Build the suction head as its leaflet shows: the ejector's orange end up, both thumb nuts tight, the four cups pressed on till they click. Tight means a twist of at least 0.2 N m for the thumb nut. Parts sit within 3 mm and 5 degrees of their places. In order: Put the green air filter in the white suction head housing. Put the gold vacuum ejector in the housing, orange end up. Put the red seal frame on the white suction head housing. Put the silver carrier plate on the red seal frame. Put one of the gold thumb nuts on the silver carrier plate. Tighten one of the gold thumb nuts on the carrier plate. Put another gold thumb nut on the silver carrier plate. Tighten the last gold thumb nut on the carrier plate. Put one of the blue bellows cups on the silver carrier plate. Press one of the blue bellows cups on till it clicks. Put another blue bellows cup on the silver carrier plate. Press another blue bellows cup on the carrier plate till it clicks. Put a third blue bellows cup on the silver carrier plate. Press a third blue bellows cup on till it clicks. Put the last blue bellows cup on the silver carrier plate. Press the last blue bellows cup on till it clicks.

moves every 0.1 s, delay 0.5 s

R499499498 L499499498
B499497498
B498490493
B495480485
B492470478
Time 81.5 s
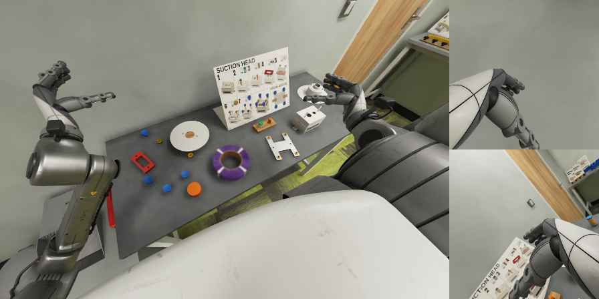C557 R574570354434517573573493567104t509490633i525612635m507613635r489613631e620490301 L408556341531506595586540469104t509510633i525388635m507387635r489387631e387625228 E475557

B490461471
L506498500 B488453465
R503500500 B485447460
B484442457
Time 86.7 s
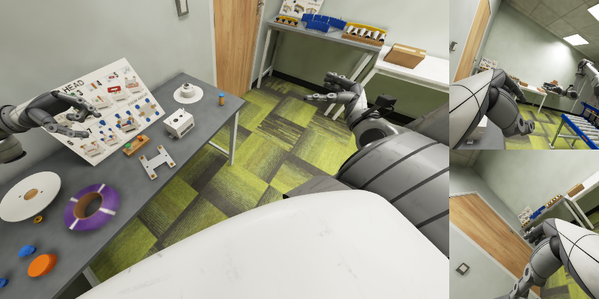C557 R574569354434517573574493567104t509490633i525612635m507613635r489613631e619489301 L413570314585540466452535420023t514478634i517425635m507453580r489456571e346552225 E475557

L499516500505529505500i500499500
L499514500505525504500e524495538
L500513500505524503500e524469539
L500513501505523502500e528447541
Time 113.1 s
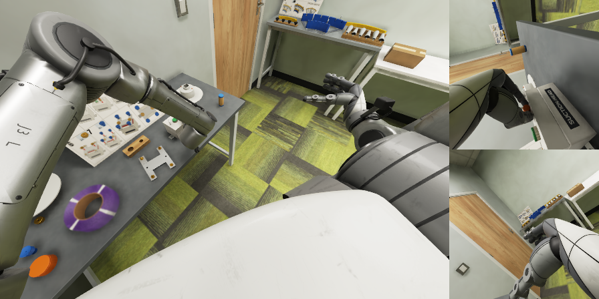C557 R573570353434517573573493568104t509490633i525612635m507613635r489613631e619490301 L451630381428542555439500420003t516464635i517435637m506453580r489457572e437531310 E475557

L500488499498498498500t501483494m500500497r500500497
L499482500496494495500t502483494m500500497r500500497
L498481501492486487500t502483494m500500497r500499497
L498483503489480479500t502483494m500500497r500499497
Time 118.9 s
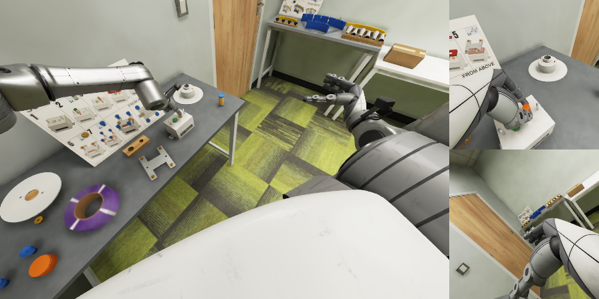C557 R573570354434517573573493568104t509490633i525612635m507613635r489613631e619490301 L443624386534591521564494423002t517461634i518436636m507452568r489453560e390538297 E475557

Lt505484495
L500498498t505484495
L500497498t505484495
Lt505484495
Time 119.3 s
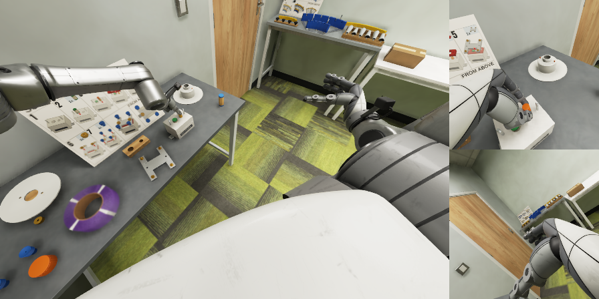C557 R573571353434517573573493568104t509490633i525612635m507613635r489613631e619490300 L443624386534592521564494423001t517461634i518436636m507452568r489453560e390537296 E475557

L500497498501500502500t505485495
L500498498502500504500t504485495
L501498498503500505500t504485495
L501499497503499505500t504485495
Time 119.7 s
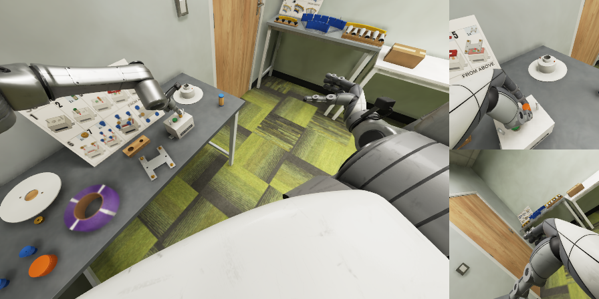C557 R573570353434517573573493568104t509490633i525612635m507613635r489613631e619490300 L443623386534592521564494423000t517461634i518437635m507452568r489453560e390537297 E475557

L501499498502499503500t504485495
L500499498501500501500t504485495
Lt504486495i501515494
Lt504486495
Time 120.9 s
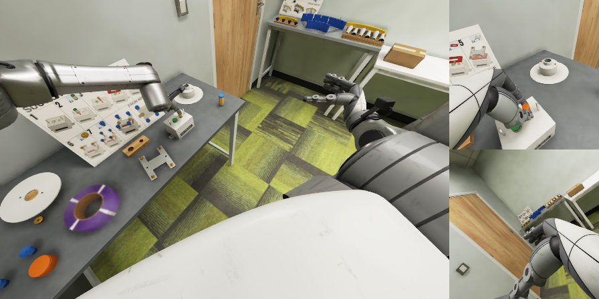C557 R573570353434517573573493568104t509490633i525612635m507613635r489613631e619490301 L443623385527593525564502423000t517460634i517438635m507452568r489453560e392535298 E475557

L500500498t505483494
Lt505483494
Lt505482494
Lt505482494
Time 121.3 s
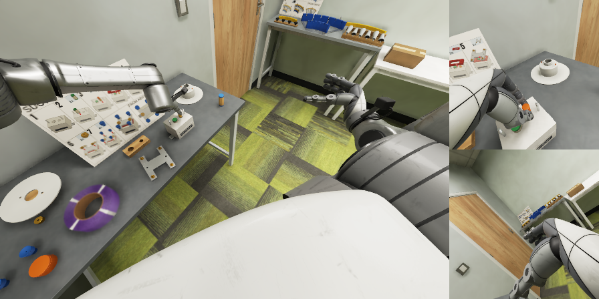C557 R573570353434517573573493568104t509490633i525612635m507613635r489613631e619490301 L444623386522594527564507423001t517462634i517437635m507452568r489453560e395535299 E475557

Lt505482494
Lt505482494
L499499499t505482494
L499500499
L499502499
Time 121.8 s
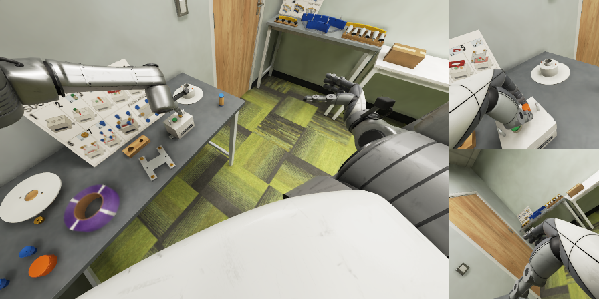C557 R573570353434517573573493568104t509490633i525612635m507613635r489613631e619490300 L444623386521594527564507423002t516462634i517436635m507452568r489453560e395535299 E475557

L499504499
L500505498
L500504498
L499504499
L499504499
L499505498
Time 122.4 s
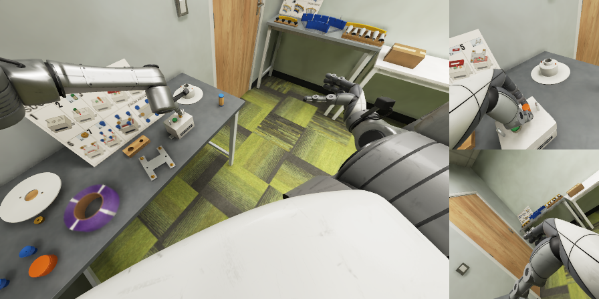C557 R573570353434517573573493568104t509490633i525612635m507613635r489613631e619490301 L444624386521594527564507423002t516462634i517436635m507452568r489453560e395535299 E475557

L499505498
L500505499
L500504499
L500504498
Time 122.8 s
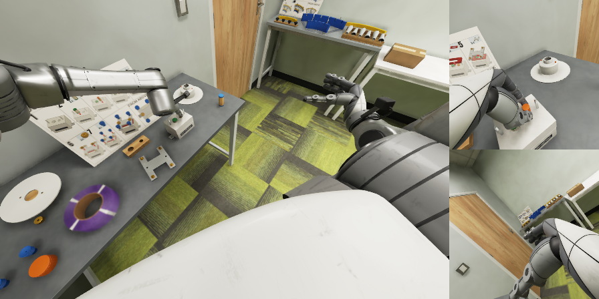C557 R573570353434517573573493568104t509490633i525612635m507613635r489613631e619490301 L444627386521594527564507423002t516462634i517436635m507452568r489453560e396537300 E475557

L499505498
L499499499
hold
hold
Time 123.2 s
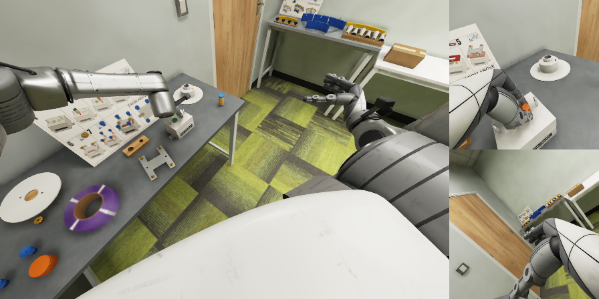C557 R573570353434517573573493568104t509490633i525612635m507613635r489613631e619490301 L444629386521594527564507423002t516462634i517436635m507452568r489453560e396539300 E475557

hold
hold
hold
L500498498t502492497i502509497
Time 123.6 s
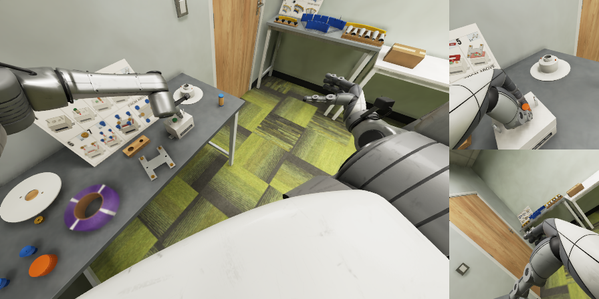C557 R573571354434517573573493568104t509490633i525612635m507613635r489613631e619490301 L443629386521594526564507423002t517462634i517436635m507452568r489453560e396539300 E475557

Lt500501500i500501500
Li500499500
L499498499
Lt500500499i500499500
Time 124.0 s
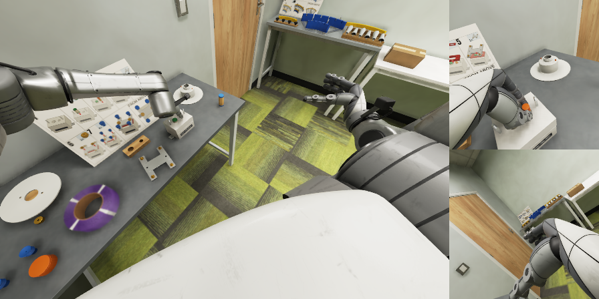C557 R573570353434517573573493568104t509490633i525612635m507613635r489613631e619490301 L444629386521594527564507423002t517462634i517436635m507452568r489453560e396539300 E475557

Li500499500
Lt499505500i499495500m500500501
Lt499507500i499493499m500499504r500502505
Li499495500m500501504r500503507
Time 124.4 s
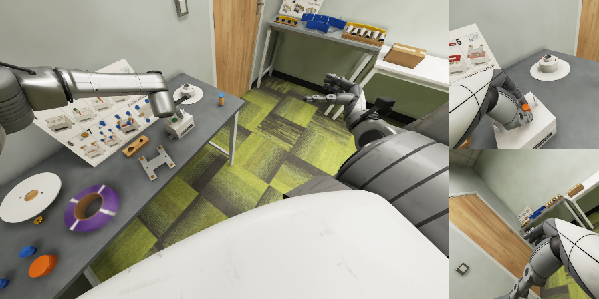C557 R573570353434517573573493568104t509490633i525612635m507613635r489613631e619490300 L444629386521594527564507423005t516464634i517434636m507452568r489453560e396538300 E475557

Li500498500m500501508r500503507
Lm500501505r500501506 E507500
Lm500499504 E528500
Lm500500502r500500503 E560500
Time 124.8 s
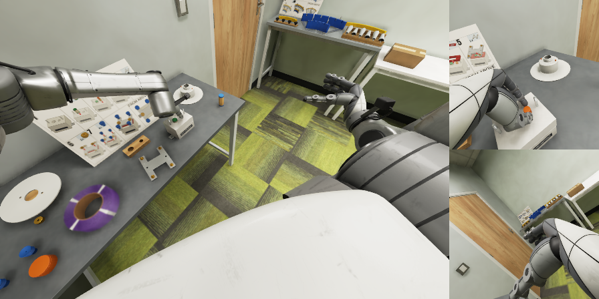C557 R573570353434517573573493568104t509490633i525612635m507613635r489613631e619490301 L444629386521594527564507423009t516466634i516431636m507452568r489453560e396538300 E475557

Lm500500502 E593500
Lm500500502 E621500
Lm500500502 E638500
Lm500500502 E643500
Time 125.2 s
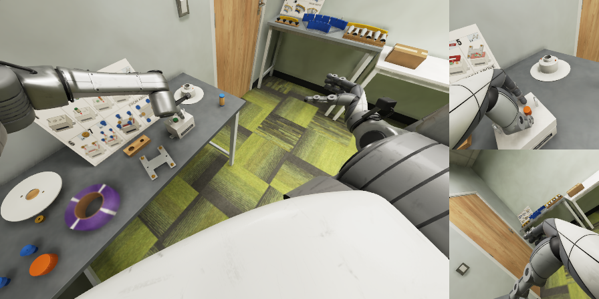C557 R575570352435517574574493566104t509490633i525612635m507613635r489613631e620490299 L446629387522594526563507422015t515471634i516427636m507453576r489457569e397538301 E476557

E635500
Lm500500501 E614500
E583500
E548500
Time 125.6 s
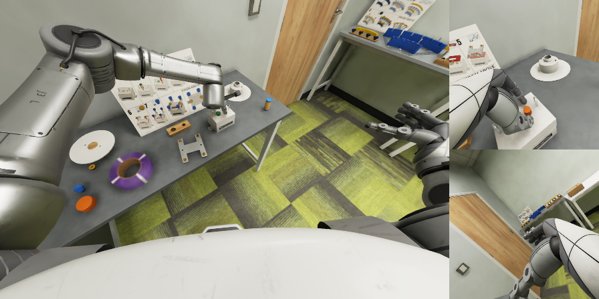C557 R616570313469517594594493532104t509490633i525612635m507613635r489613631e637490246 L511629395530594516528507404015t515471634i516427636m507453578r489457571e432538335 E499557

hold
hold
hold
hold
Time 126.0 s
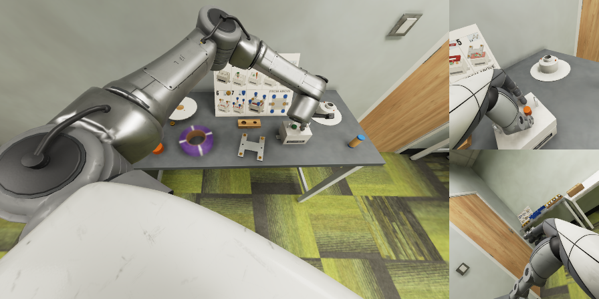C557 R642570232528517595596493473104t509490633i525612635m507613635r489613631e621490165 L601629359534594496468507405015t515471634i516427636m507453580r489457571e503538354 E534557

hold
hold
L497487500500498500500
L494475501500496500500
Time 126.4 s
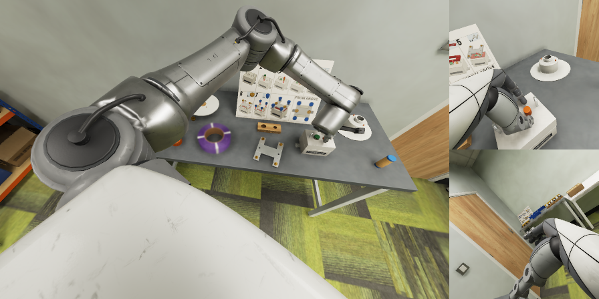C557 R642571220535517592594493466104t509490633i525612635m507613635r489613631e616490155 L611629351533594493461507408015t515471634i516427636m507453580r489457571e513538354 E538557

L480471506499493500500
L464474510499489500500
L454481515499486499500
L450488516498485499500
L448493517498485500500
L447495517499484501500
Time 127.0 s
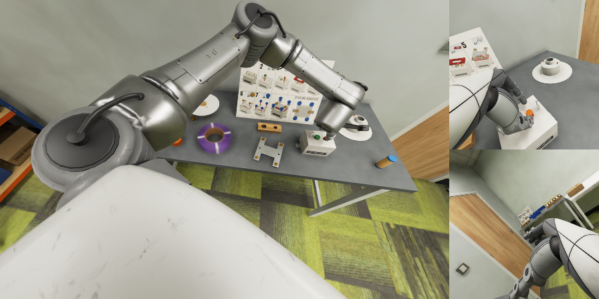C557 R642571220535517592594493466104t509490633i525612635m507613635r489613631e616490155 L610624351534594494464507407015t515471634i516427636m507453580r489457571e511535354 E538557

L447497517499484500500
L447498517498484500500
L447500517498484501500e469493508
L447501517499484501500
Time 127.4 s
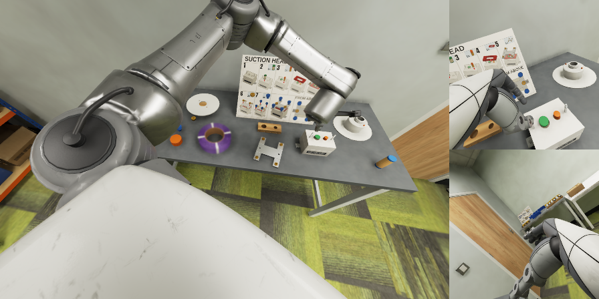C557 R642570220535517592594493466104t509490633i525612635m507613635r489613631e616490155 L590615358536593500485506401015t515471634i516427636m507453580r489457571e496526361 E538557

L448501517499485500500
L448502517499484500500
L447502518499484501500
L447502518499484501500
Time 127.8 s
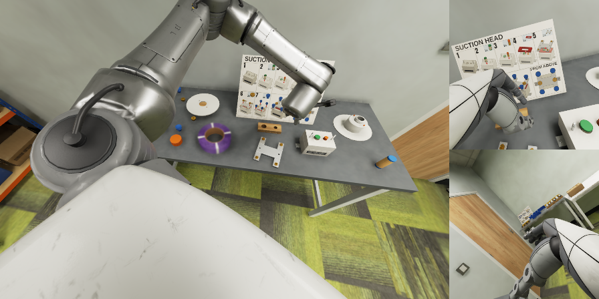C557 R642571220535517592594493466104t509490633i525612635m507613635r489613631e616490155 L571613365536593506505504400015t515471634i516427636m507453580r489457571e485524365 E538557

L448503517499484501500
L448504517499484501500
L448504518499484501500e466498499
L448504517499484501500e469498497
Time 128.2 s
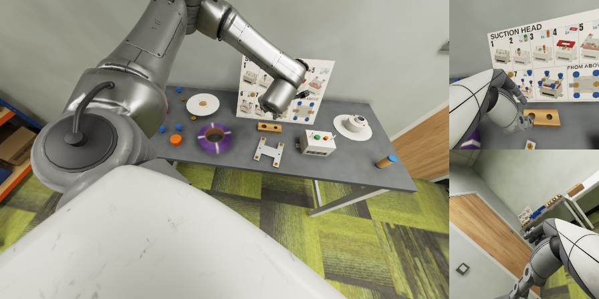C557 R642570220535517592594493466104t509490633i525612635m507613635r489613631e616490155 L546614373534593513531502405015t515471634i516427636m507453580r489457571e467523368 E538557

L449504517499484501500e468499496
L448504517498484501500e466501495
L449504517498484501500e468500494
L449505517499484501500
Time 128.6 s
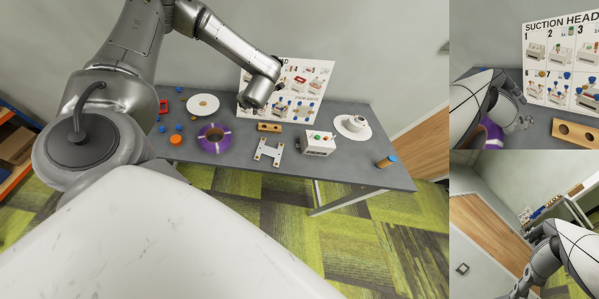C557 R642570220535517592594493466104t509490633i525612635m507613635r489613631e616490155 L524615382530593519552501415015t515471634i516427636m507453580r489457571e452522368 E538557

L450505517499485502500
L450504517498485502500
L449505517497484501500
L449505518498484501500
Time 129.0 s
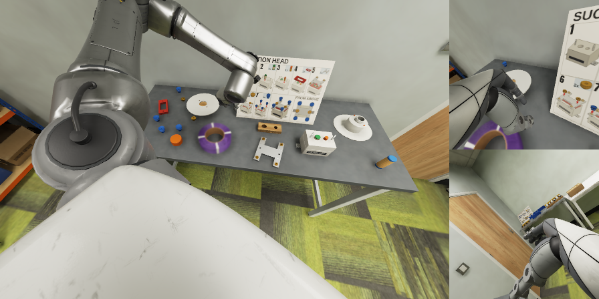C557 R642571220535517592594493466104t509490633i525612635m507613635r489613631e616490155 L505617388525594523569500427015t515471634i516427636m507453580r489457571e440522367 E538557

L450506518498484502500
L450506517498484502500
L450506517497484501500e484501492
L450506517497484501500e487500493
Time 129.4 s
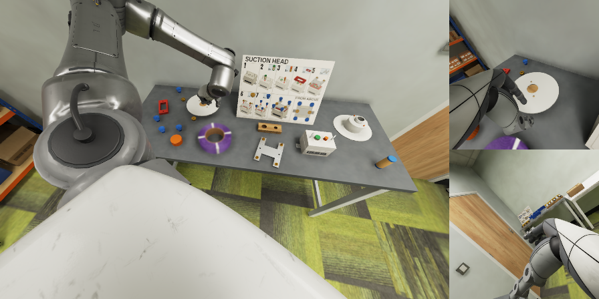C557 R642571220535517592594493466104t509490633i525612635m507613635r489613631e616491155 L483620396518595526584499445015t515471634i516427636m507453580r489457571e427523363 E538557

L450506518497485501500e490503495
L451507518497485501500
L450508517497484501500
L450508517497484500500
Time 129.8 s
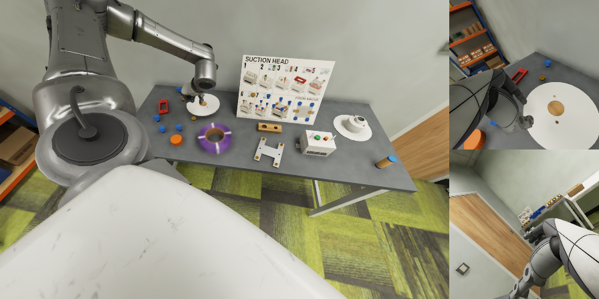C557 R642571220535517592594493466104t509490633i525612635m507613635r489613631e617491155 L458623405509596525595499470015t515471634i516427636m507453580r489457571e415524358 E538557

L451509517497485500500
L452510517497485500500
L457511515497487500500
L466511512498491500500
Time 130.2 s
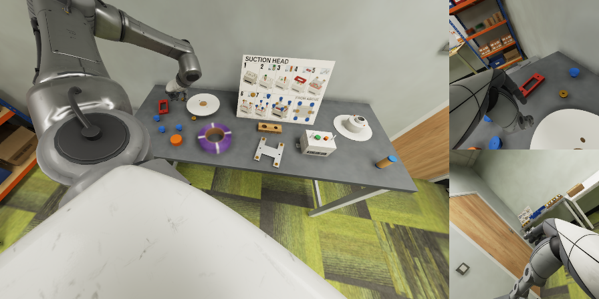C557 R642570220535517592594493466104t509490633i525612635m507613635r489613631e617490155 L439626412503598522599499490015t515471634i516427636m507453580r489457571e411525356 E538557

L479512507499494500500
L491512503
L498508500501499501500
L500502499
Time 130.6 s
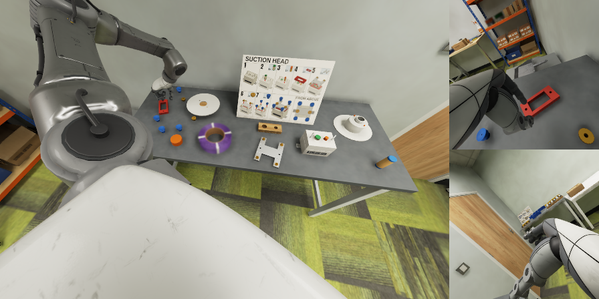C557 R642570220535517592594493466104t509490633i525612635m507613635r489613631e617490155 L415631421498599516599499516015t515471634i516427636m507453580r489457571e410531357 E538557

L500499499500500500500
hold
hold
hold
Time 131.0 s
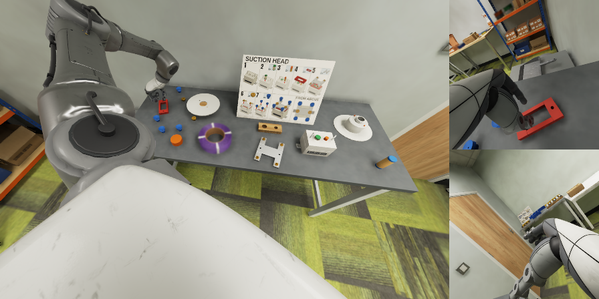C557 R642570220535517592594493466104t509490633i525612635m507613635r489613631e617490155 L408636424497599513597499524015t515471634i516427636m507453580r489457571e412535358 E538557

hold
L501498498
hold
L501498499
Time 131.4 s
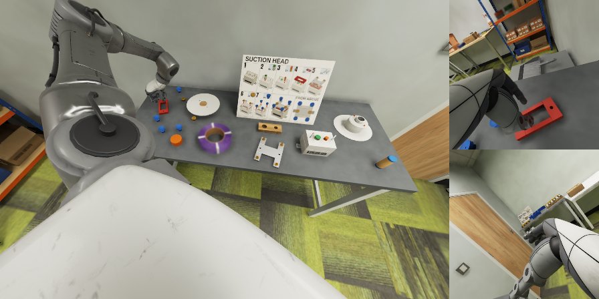C557 R642570220535517592594493466104t509490633i525612635m507613635r489613631e617490155 L408637424497599514597500524015t515471634i516427636m507453580r489457571e412536358 E538557

hold
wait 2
Lt500501501i500499500m500500501
Lt498509502i500489502m499499510
Lt496523502i503476502m498485537
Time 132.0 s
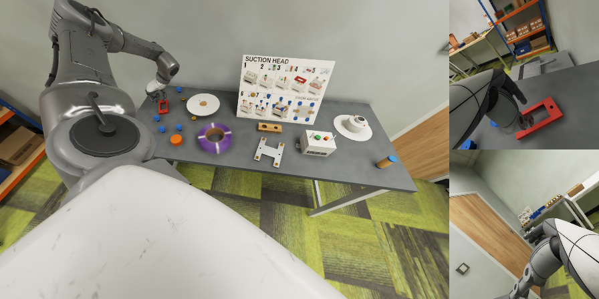C557 R642570220535517592594493466104t509490633i525612635m507613635r489613631e617490155 L408637424497599514597500524015t515471634i516427636m507453580r489457571e412536358 E538557

Lt495531500i506467500m497456551
Lt495530497i506475498m498441542
Li507484497m502450519
Lm503473503
Lm502489500
hold
